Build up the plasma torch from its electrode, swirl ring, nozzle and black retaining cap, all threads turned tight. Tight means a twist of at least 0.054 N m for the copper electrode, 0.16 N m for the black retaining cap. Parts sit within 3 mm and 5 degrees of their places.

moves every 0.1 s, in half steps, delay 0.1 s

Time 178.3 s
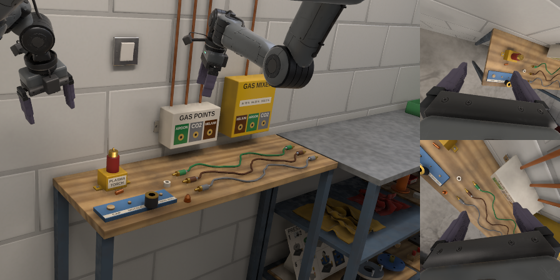C521 R506590595485598510481487597094e553550509 L414594510501593537573474564094e416529410

hold
R501500498 L501500498
R500500496 L500500496 B501499500
R499500493 L499500493 B502498500
R500500491 L499500493 B504497500
R499500488 L499500488 B505496500
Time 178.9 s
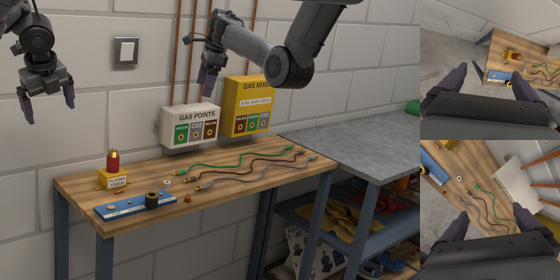C521 R506590594485598510481487597094e554550509 L414594510501593537573474564094e416529410

R498500486 L498500486 B505495500
R499500484 L500500482 B506494500
R500500480 L501500479 B508493500
R500500478 L499500479 B509492500
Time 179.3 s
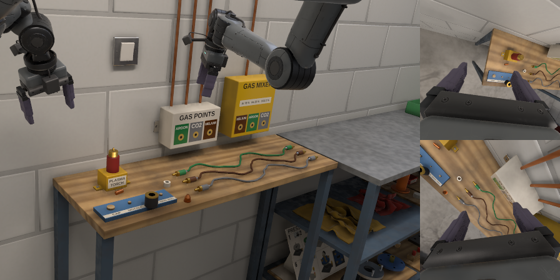C521 R506590594485598510481487597094e555551510 L414594510501593537573474564094e416529410

R499500475 L496500476 B509492500
R498500472 L499500473 B509491500
R498500472 L498500471 B510490500
R499500473 L498500472 B511490500
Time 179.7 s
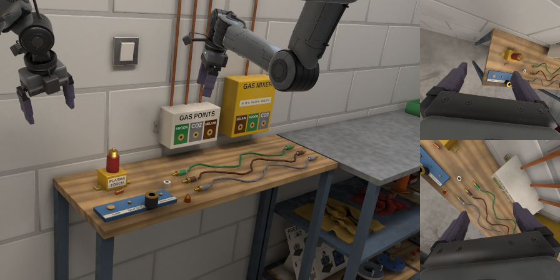C521 R506590594485598510481487597094e558552512 L413594510501593537573474564094e415528410

R498500471 L497500470 B511490500
R496500467 L498500468 B512489500
R498500468 L499502469 B512489499
R499500469 L498500471 B512489499
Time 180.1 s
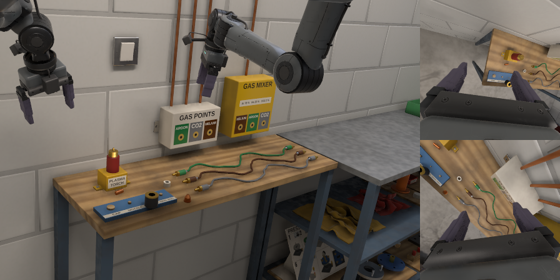C521 R506590594485598510481487597094e561553514 L413594510500593537573474564094e415526410

R500500467 L497500465 B512489500
R498502466 L498500466 B512489500
R497500470 L499500469 B512489500
R497500470 L498500471 B512489500
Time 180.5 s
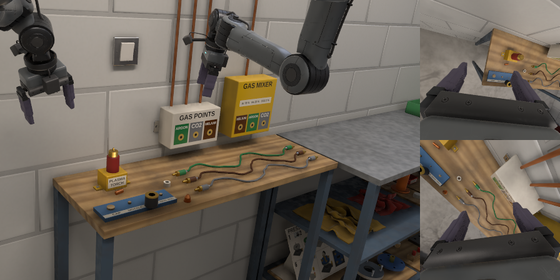C521 R506590594485598510481487597094e566554517 L414594510501593537573474564094e415523410

R498500471 L497500470 B511490500
R498500471 L498500471 B510490500
R498500471 L498500471 B510491500
R499500475 L500500476 B510491500
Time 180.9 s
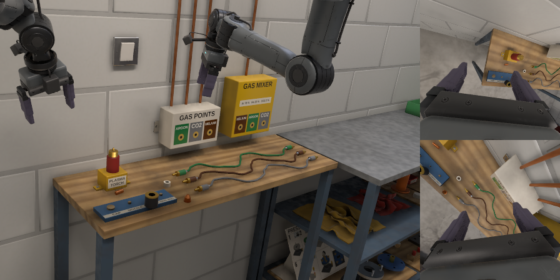C521 R506590595485598510481487597094e570554521 L413594510501593537573474564094e415520410

R498500477 L497500479 B509492500
R499500479 L499502479 B508493500
R500500482 L499500479 B507494500
R499502484 L499498484 B506494500
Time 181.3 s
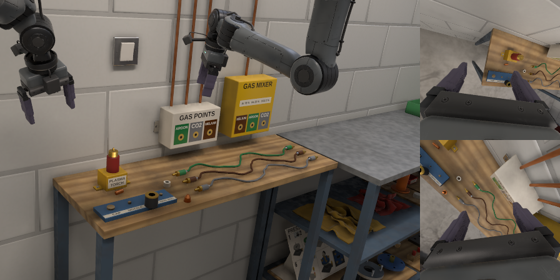C521 R506590595485598510481487597094e573555524 L414594511501593537573474564094e415516411

R500502487 L500500487 B505495500
R499500488 L501500489 B504496500
R497498492 L500500491 B503497500
R500500496
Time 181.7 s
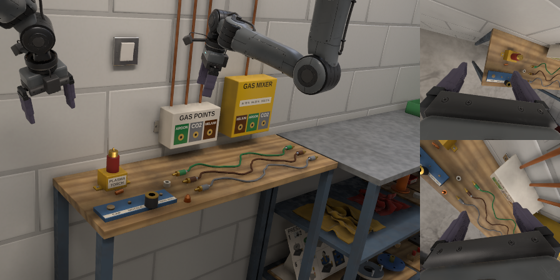C521 R506590595485598510481487597094e575555526 L414594511501593537573474564094e416514412

R501500498 L499500497
L499500497
hold
hold
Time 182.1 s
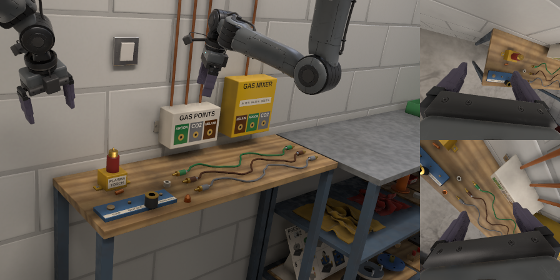C521 R506590595484598510481487597094e576555527 L413594510501593537573474564094e416513411

hold
hold
L508510506501492494460
L519522516501480487460
L536544530500464476460
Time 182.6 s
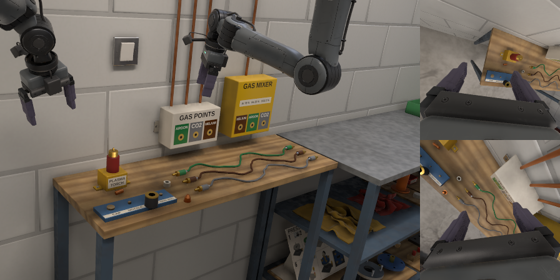C521 R506590595485598510481487597094e576555527 L415595511502593538569471567094e416514412

L552562544499448464500
L561572553498436457460
L566578553497432454460
L567582554495432454460
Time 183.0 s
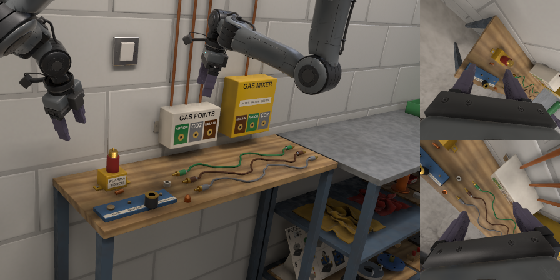C521 R506590595485598510481487597094e576555527 L426609521512591540526458587054e423528419

L567584556492432452463
L563584554488434450500
L562584551487434452500
L558586550485436453500
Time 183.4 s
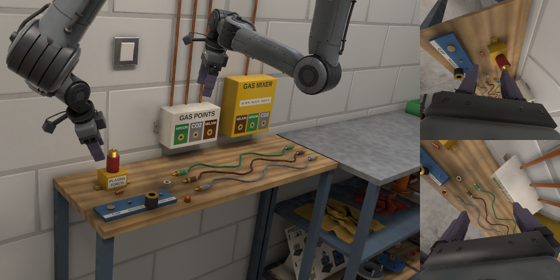C521 R506590595485598510481487597094e576555527 L439626532523588542472464589048e437542432

L554588545483440452500
L538578536486450460500
L526566521487464472500
L513544506492480485500
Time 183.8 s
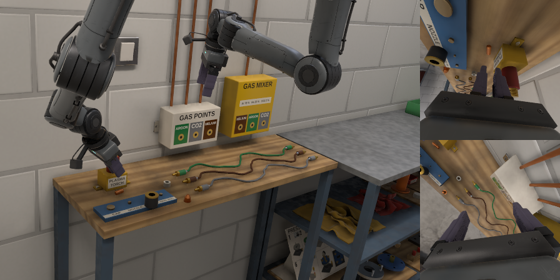C521 R506590595485598510481487597094e576555527 L451646543534582545425495566017e450549449

L502524501498492495500
hold
L498502499
hold
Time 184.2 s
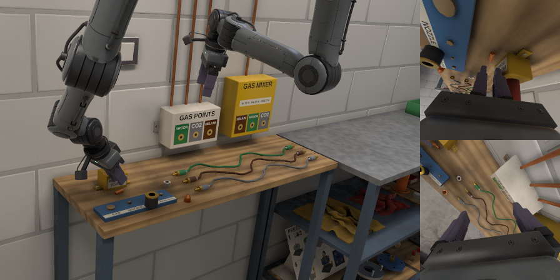C521 R506590595485598510481487597094e576555527 L452651543535582546421500561017e451550456

L500500500
hold
L499506497
L499512497
L499520497498498499500
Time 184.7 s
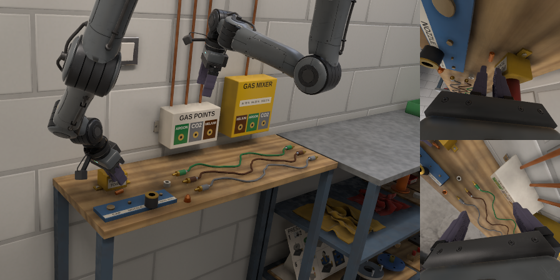C521 R506590595485598510481487597094e576555527 L452651543535582545421500562017e451550456

L499526497
L499528497
L499526497
L499518497
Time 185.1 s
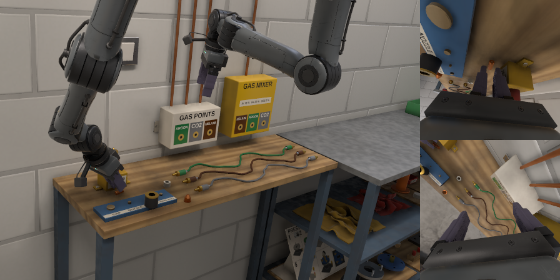C521 R506590595485598510481487597094e576555527 L452657542535582545421501561017e451549461

L500510500
hold
hold
hold
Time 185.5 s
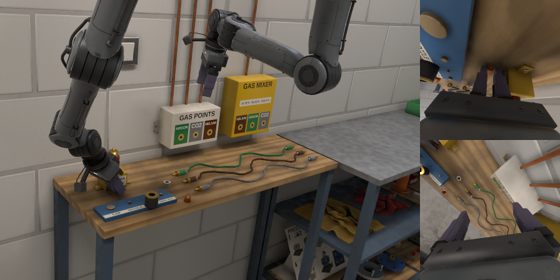C521 R506590595485598510481487597094e576555527 L452659542535582545421500561017e451548464

L501502498500500500483
hold
L500500500
hold
hold
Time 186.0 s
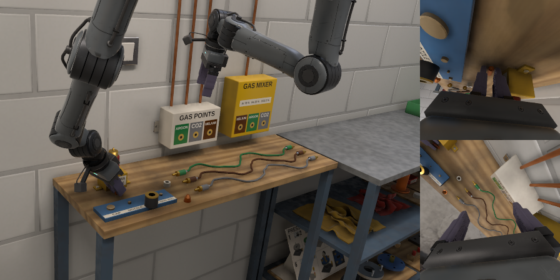C521 R506590595485598510481487597094e576555527 L452659542535582545421500561017e451548464

hold
L500498500
L500492500498498499500
L500486500497492496500
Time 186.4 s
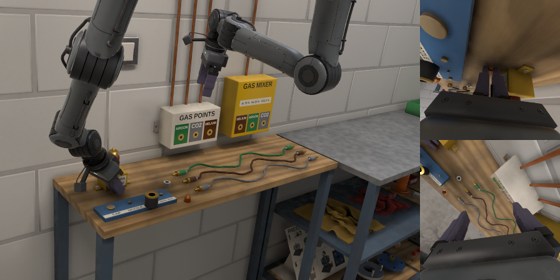C521 R506590595485598510481487597094e576555527 L452659542535582545421500561011e451548464

L500478500493476486500
L499470502489458473500
L499466502481440460500
L498466504476428453500e541514479
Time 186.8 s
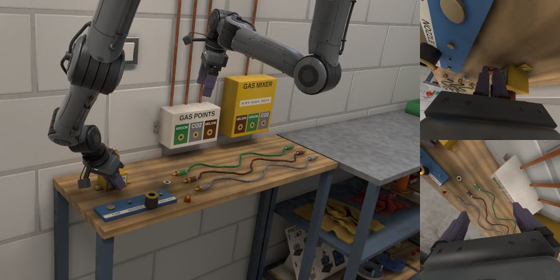C521 R506590595485598510481487597094e576555527 L452655542536581547412513545011e453550458

L500468504476424449500
L498470504476424447500
L496470505475428446500
L497468507475430446500
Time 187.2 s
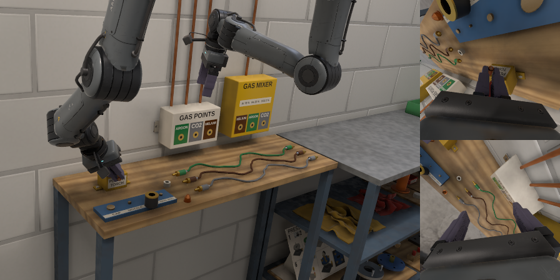C521 R506590595485598510481487597094e576555527 L451647543537576553414550488011e462553455

L498468510474430443500
L497468507474428439500
L497468507472430438500
L497470505472434438500
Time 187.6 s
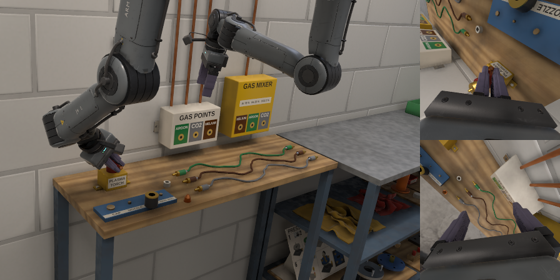C521 R506590595485598510481487597094e576555527 L451641544539571558454570445011e469554457

L497470507474436439500
L497468507473436436500
L497468507472436434500
L494468508470438433500
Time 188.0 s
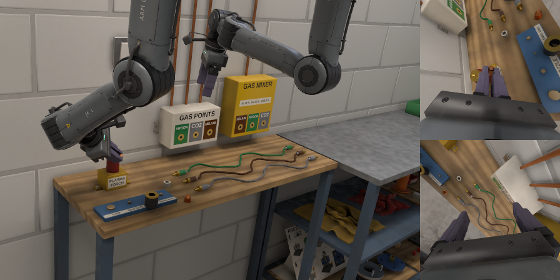C521 R506590595485598510481487597094e576555527 L450633545540565565530557424011e476553462

L497470507471442435500
L497472507474448442500e506496511
L497480505482462454500e495500496
L497488501488476470500e495502497
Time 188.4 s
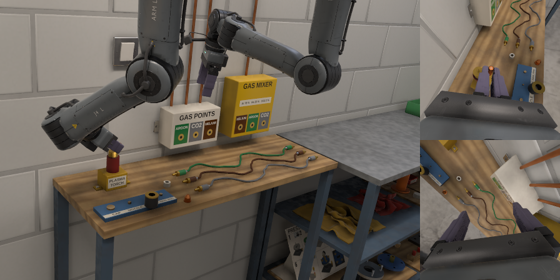C521 R506590595485598510481487597094e576555527 L449627547541560569576520438011e480552467

L499494502494488484500
hold
hold
hold
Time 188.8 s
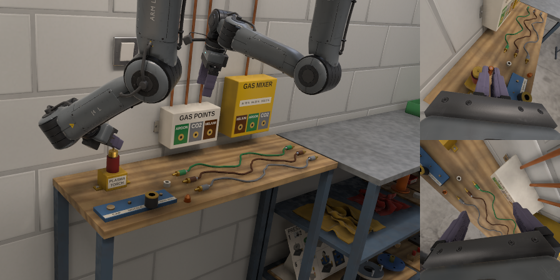C521 R506590595485598510481487597094e576555527 L449625547541557571587500450011e479552467

L496500505
L490498511
L484498519
L480498524502500501500
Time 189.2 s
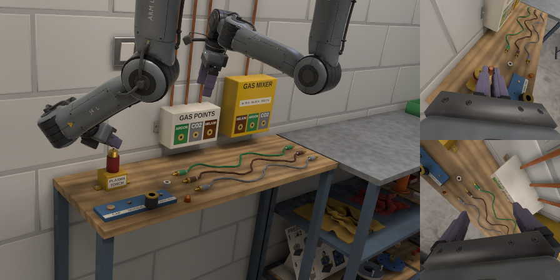C521 R506590595485598510481487597094e576555527 L447625549541557571587500450011e478552468

L482504520
L487508514
L495510506
L499508502
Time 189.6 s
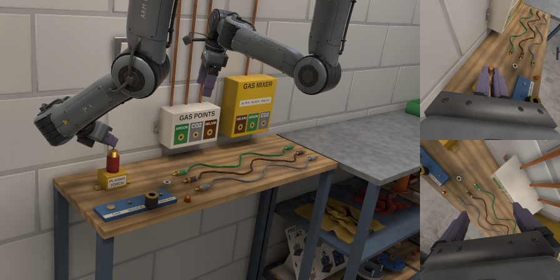C521 R506590595485598510481487597094e576555527 L444626553541557571587500450011e472552470

hold
hold
hold
L500502500
L499504502
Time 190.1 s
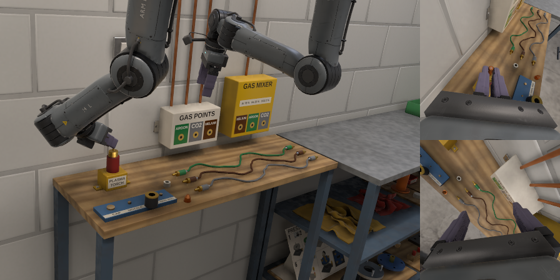C521 R506590595485598510481487597094e576555527 L444627553541557571587500450011e472551470

L499504502502498501500
L502504501
L503506499
hold
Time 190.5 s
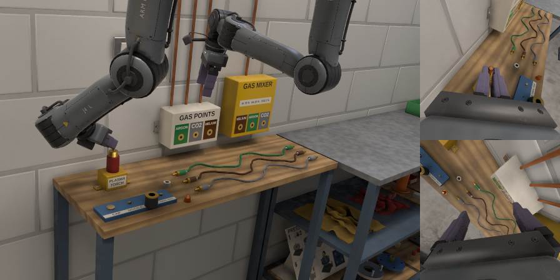C521 R506590595485598510481487597094e576555527 L444628553540557572587501451011e472552470

L497504501
L500506500
L500506500
L500506500
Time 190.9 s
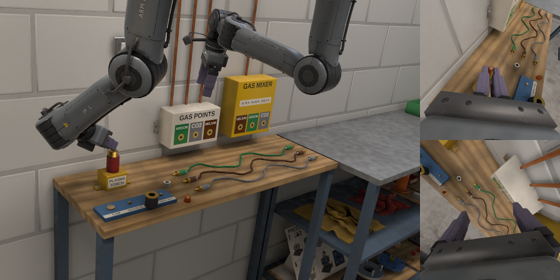C521 R506590595485598510481487597094e576555527 L444629553540557572587501451011e471551470

hold
L498506499
hold
hold
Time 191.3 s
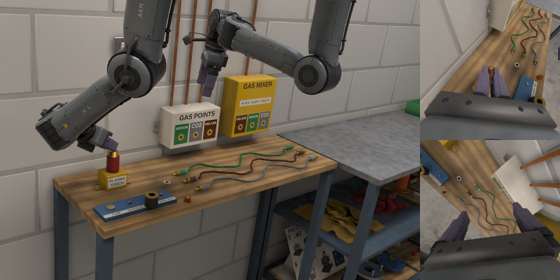C521 R506590595485598510481487597094e576555527 L444629553541556572587501450011e470551470

L500500500500500500500
hold
hold
hold
L500500500500500500515
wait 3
